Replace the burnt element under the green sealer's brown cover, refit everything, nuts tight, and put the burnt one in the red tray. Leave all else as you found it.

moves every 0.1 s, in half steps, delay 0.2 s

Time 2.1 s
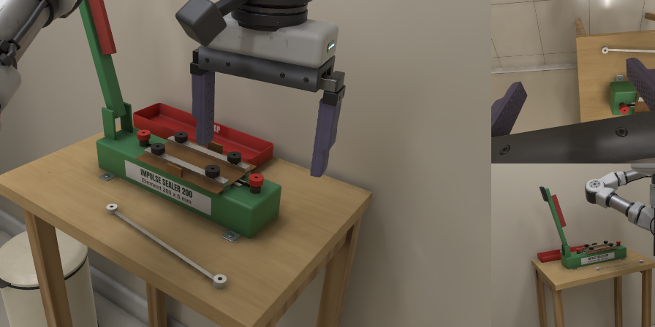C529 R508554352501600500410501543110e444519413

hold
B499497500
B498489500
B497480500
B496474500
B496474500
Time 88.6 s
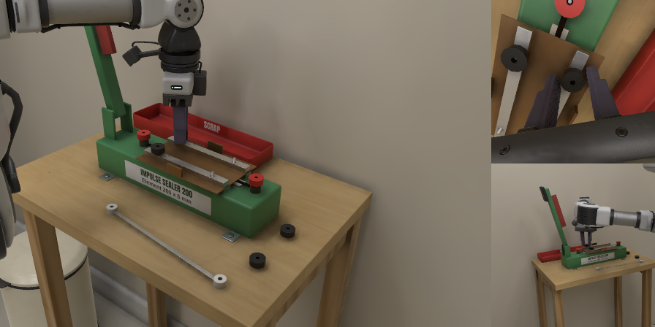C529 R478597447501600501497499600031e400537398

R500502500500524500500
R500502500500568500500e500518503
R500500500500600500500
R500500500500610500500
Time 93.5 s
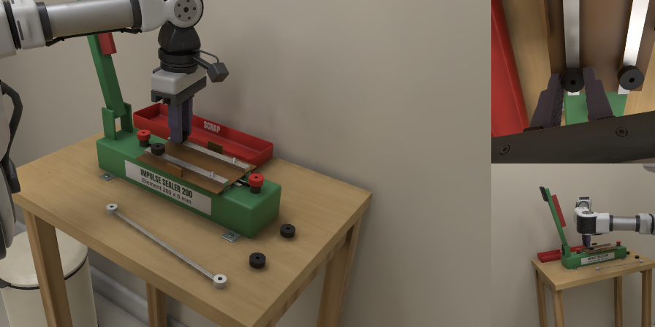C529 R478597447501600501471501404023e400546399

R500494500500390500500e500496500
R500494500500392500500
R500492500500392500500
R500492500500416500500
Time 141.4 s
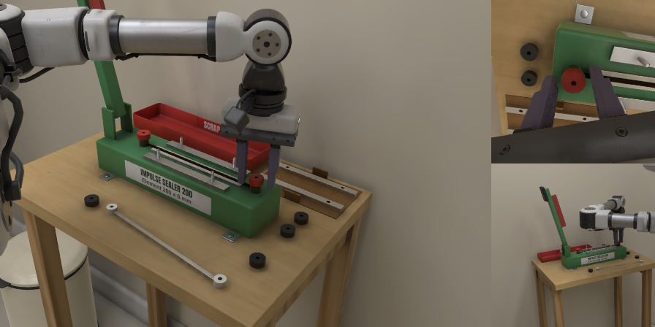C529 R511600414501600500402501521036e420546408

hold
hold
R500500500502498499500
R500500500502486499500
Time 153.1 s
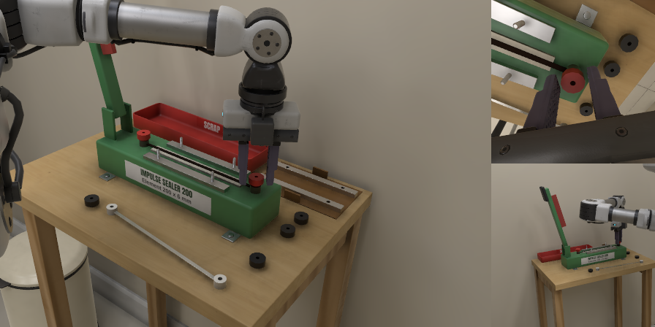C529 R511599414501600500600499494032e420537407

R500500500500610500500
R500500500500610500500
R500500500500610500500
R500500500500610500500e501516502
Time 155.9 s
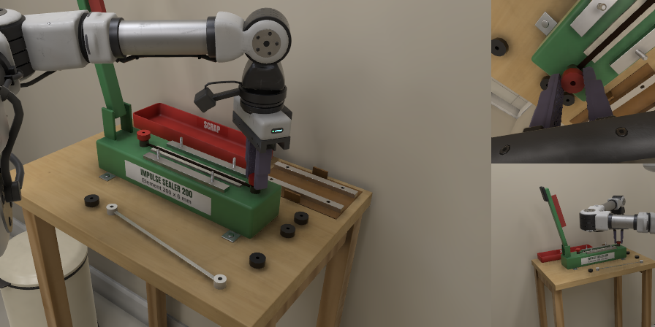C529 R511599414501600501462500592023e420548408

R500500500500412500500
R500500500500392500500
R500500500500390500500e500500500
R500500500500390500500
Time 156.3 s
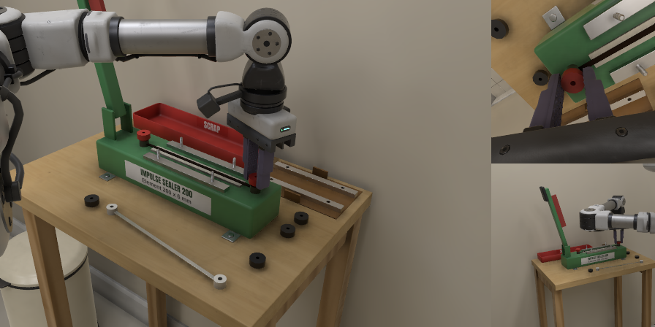C529 R511599414501600501433500574023e420547408

R500500500500390500500
R500500500502390499500
R500500500502390499500
R500500500500388500500
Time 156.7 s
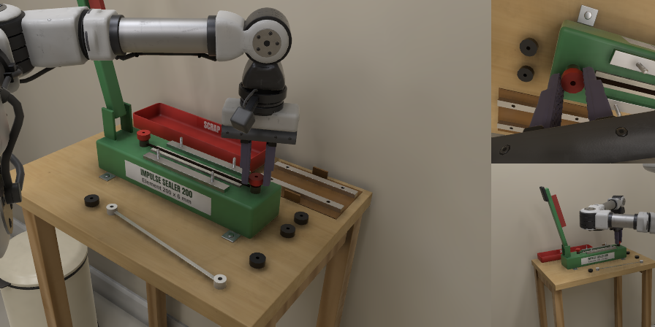C529 R511599414501600500400501500023e420546408

R500500500500388500500
R500500500500390500500e500498500
R500500500502390499500
R500500500502390499500
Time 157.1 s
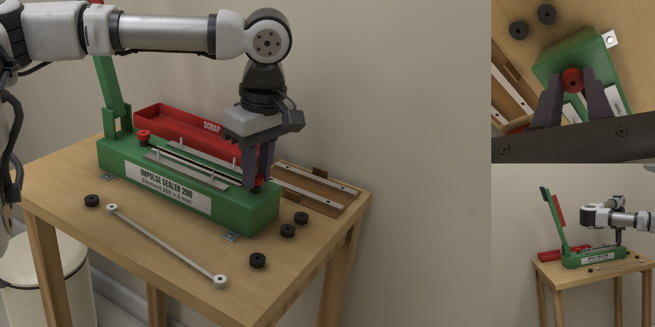C529 R511599414500600501433501426023e420543408

R500500500502390499500
R500500500500388500500
R501500502500388500500
R501500502500390500500
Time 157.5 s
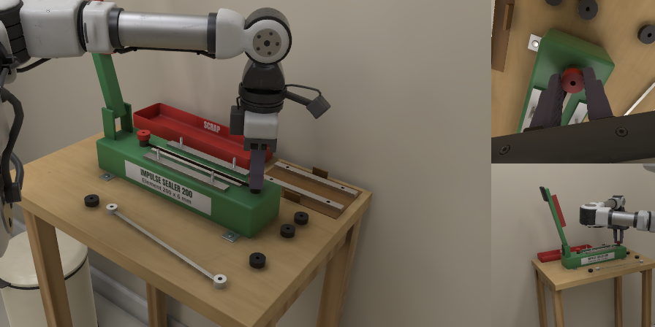C529 R511599414500600500509500400023e420542407

R501500502502390499500
R501500502502390499500e499492498
R501500502500388500500
R501500502500388500500
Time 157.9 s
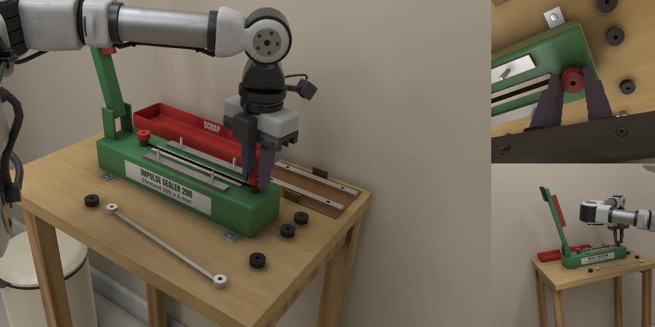C529 R511599414501600500580499440023e420539407

R501500502502390499500
R501500502500390500500
R501500502500390500500
R500500500500388500500e500484497
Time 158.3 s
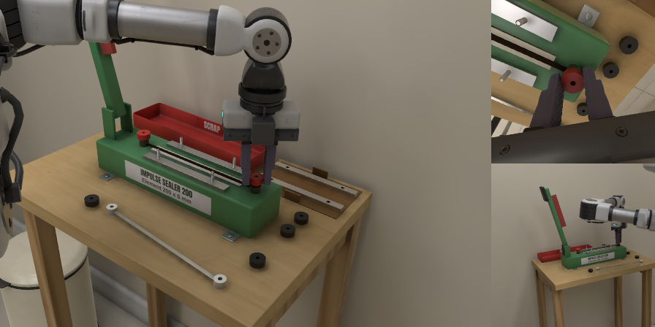C529 R511599414501600500600499509023e420536407

R500500500500396500500
R500500500500436500500
R500500500500478500500
hold
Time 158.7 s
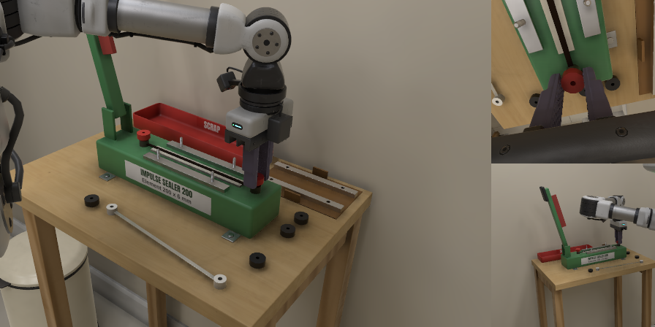C529 R511599414501600500553499585023e420532406

hold
R500500500500500500510
R500500500500500500508
hold
hold
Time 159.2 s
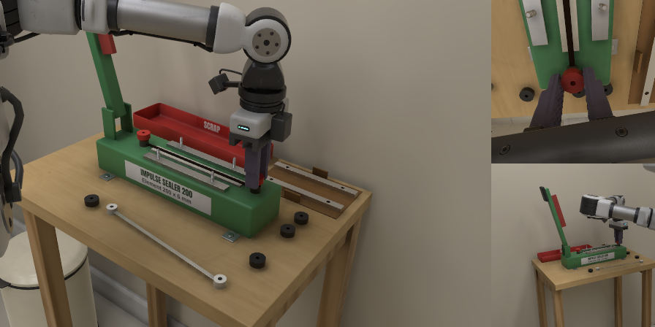C529 R511599414501600500544499590023e420532406

R500500500500526500500
R500500500500570500500
R500500500500600500500e498522504
R500500500500608500500
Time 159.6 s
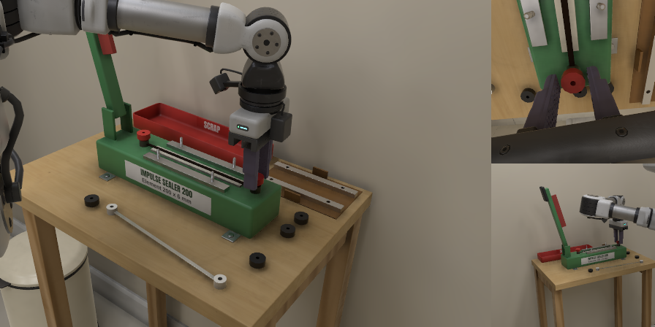C529 R511599414501600500551499586031e420532406

R500500500500610500500
R500500500502610499500
R500500500500610500500
R500500500500610500500
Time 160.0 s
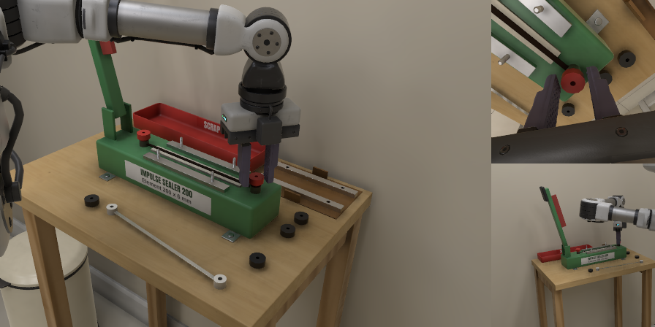C529 R511599414501600500597499525031e420536407

R501500502500612500500
R500500500500612500500e500520503
R500500500500610500500
R500500500500610500500
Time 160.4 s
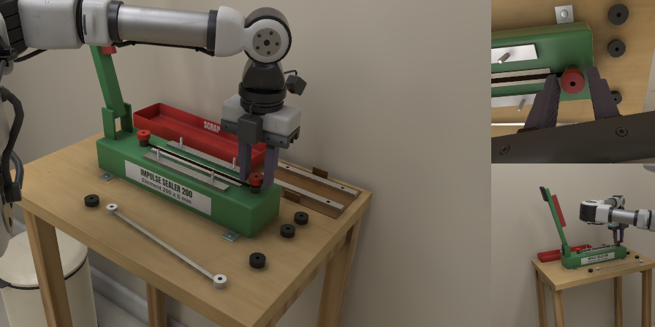C529 R511599414501600500583499445031e420539407

R500500500500610500500
R500500500500610500500
R500500500500610500500
R500500500500610500500
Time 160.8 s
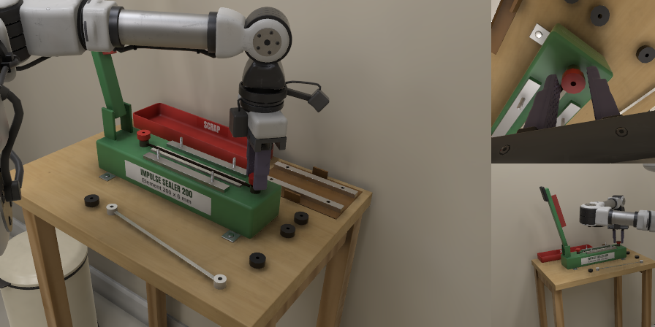C529 R511599414501600500525500403031e420542407

R500500500500610500500
R500500500500612500500e498516501
R500500500500612500500
R500502500500610500500
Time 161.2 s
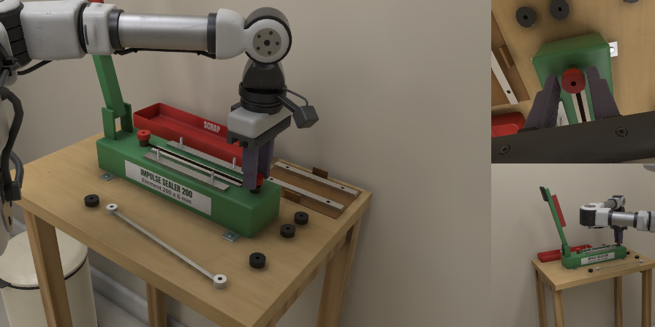C529 R511599414501600500437501422031e420543408

R500500500500610500500
R500500500500610500500
R500500500500610500500e500510500
R500500500501610502500
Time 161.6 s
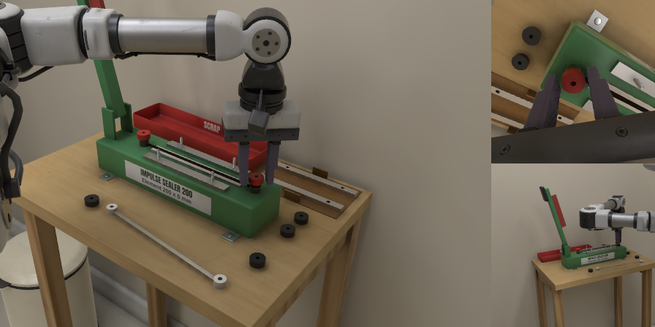C529 R511599414501600500400501495031e420546408

R500500500501610502500
R500498500500612500500
R500500500500586500500
R500502500500540500500
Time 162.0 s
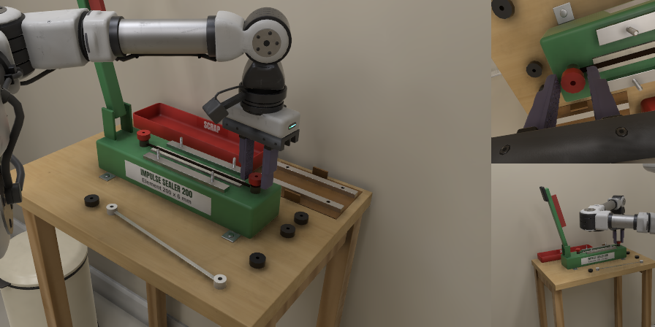C529 R511599414501600501429500570031e420547408

R500502500500510500500
R500500500
R500500500500500500469
hold
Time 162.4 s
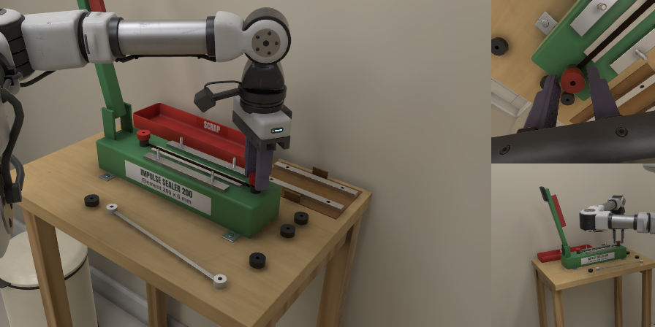C529 R511599414501600501461500592031e420547408

hold
hold
hold
hold
R500500500500474500500
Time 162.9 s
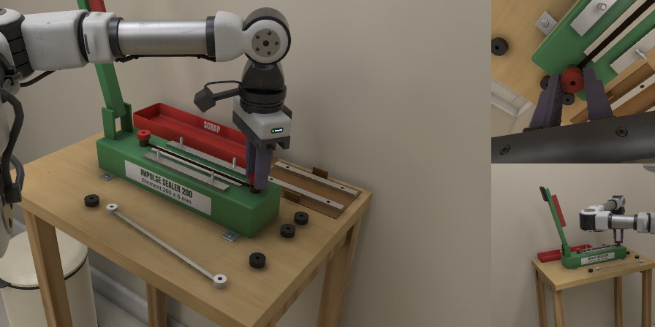C529 R511599414501600501462500592023e420547408

R500500500500430500500
R500500500500400500500e500498500
R500500500500392500500
R500500500500390500500
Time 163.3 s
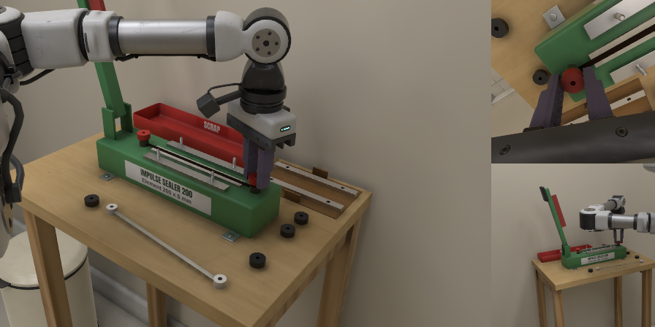C529 R511599414501600501440500580023e420547408

R500500500500390500500
R500500500500390500500e500496500
R500500500500390500500
R500500500500390500500
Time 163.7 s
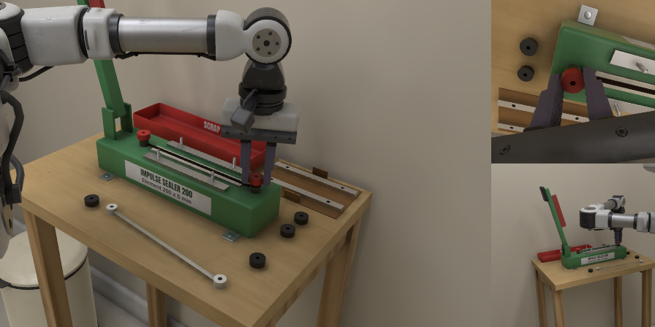C529 R511599414501600501401501511023e420546408

R502500499500390500500
R502498499500388500500
R502498499502388499500e500498500
R500496500502390499500
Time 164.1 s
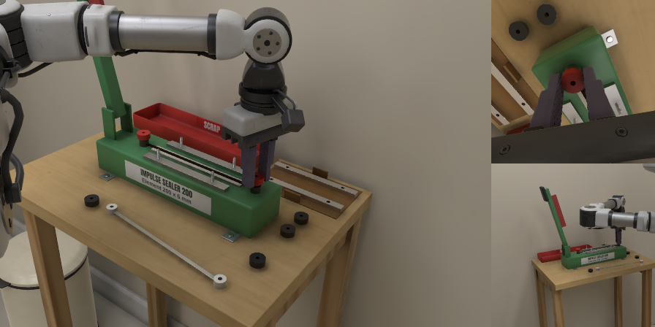C529 R511599414500600500432501426023e420544408

R500496500500390500500
R502496499500390500500
R503494500502390499500
R501494502502390499500
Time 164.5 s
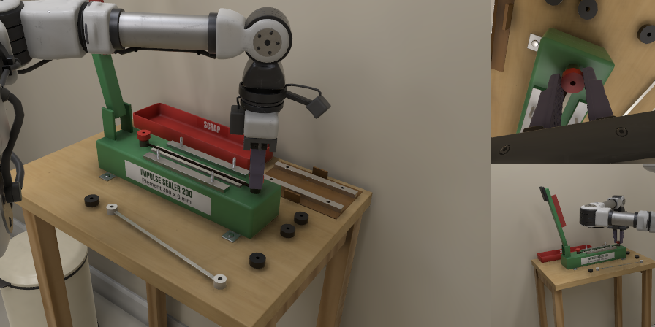C529 R511599414500600500509500400023e420543407

R501492502502390499500
R501492502502414499500
R500494500502458499500
R500500500
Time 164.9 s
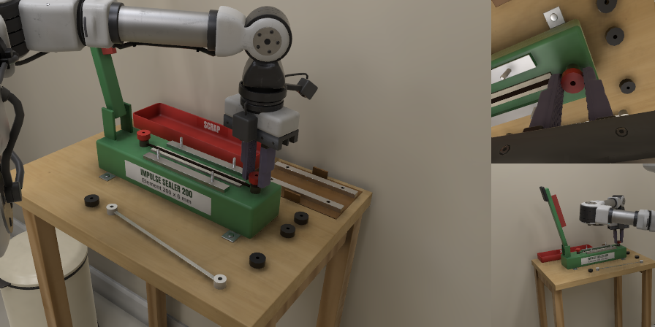C529 R511598414501600500578500438023e420540407

hold
hold
R500496500
R500492500
R500490500500504500500
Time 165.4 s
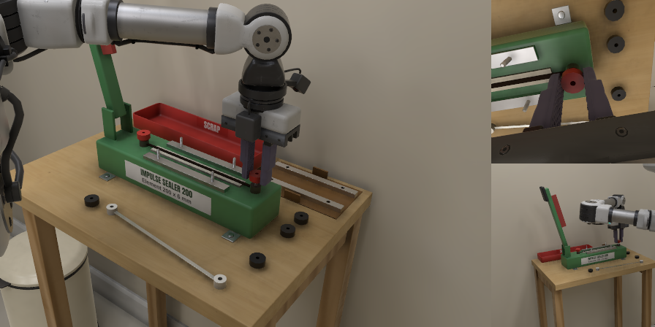C529 R511598414501600501584499446023e420538407

R500488500500510500500
R502484499500520500500
R502480496498532501500
R504478489498536501500
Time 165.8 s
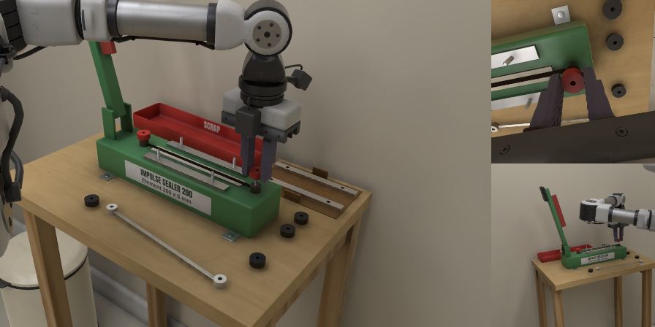C529 R511596414501600501583499444023e420537407

R508478481500536500500
R513484470500536500500
R515490463500538500500
R517496459500538500500
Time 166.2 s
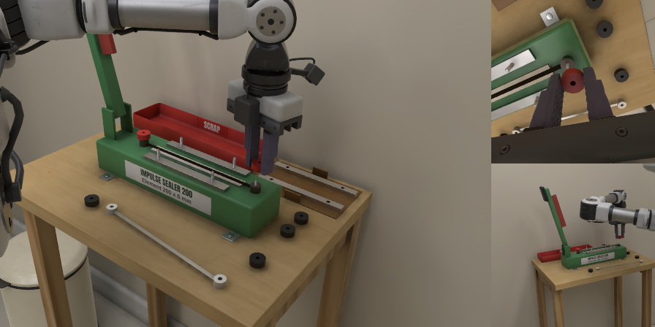C529 R512591411501600500566500425023e421536407

R519502458500536500500
R517512459500536500500
R516524465500536500500
R512534473500536500500e513528508
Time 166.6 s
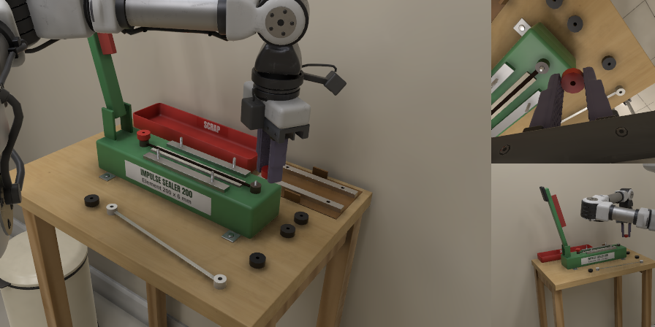C529 R516590403501600500542500409023e425536408

R507540482500536500500
R503546490500538500500
R503546498500538500500
R502544499500536500500
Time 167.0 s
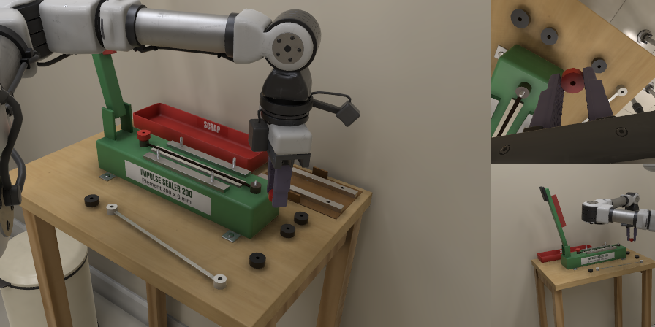C529 R518597397501600501515500401023e428541409

R500540500500536500500
R500536500500536500500
R500534500500536500500
R500530500500536500500
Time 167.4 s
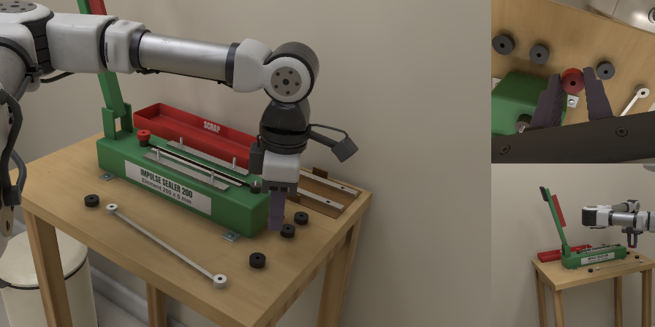C529 R519606396501600501490501400023e428546410

R500526500500536500500
R500522500500538500500
R500520500500536500500
R498516501500524500500
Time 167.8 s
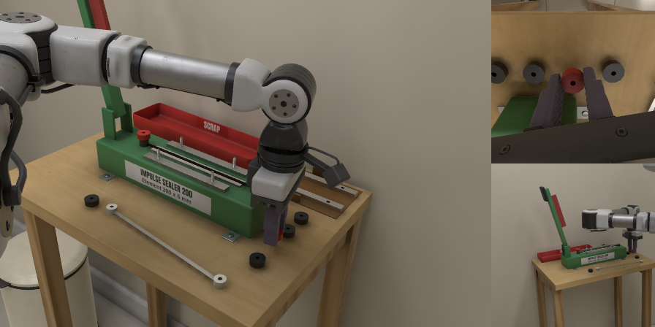C529 R519614396501600501460501408023e429549410

R500512500500512500500
R500510500
R500508500
hold
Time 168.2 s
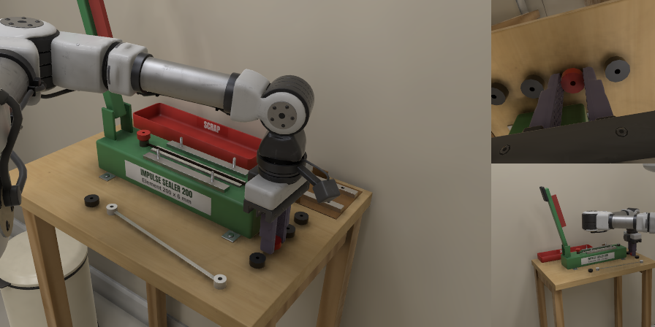C529 R519617396501600501443501418023e429551410

hold
R500500500500500500513
hold
hold
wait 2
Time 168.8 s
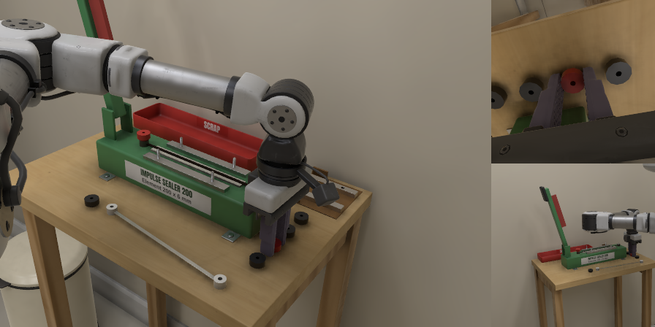C529 R519618396501600501443501418023e429551410

hold
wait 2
R500484500500502500500
R500464500500504500500
R500438500500514500500e494476499
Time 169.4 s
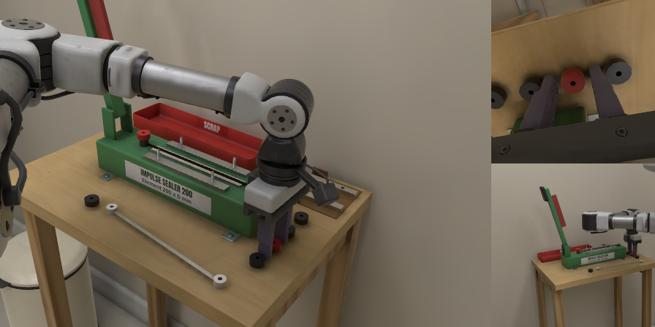C529 R519618396501600501443501418036e429551410

R498418501500526500500
R490408507500530500500
R479410519500530500500
R457438540498530501500
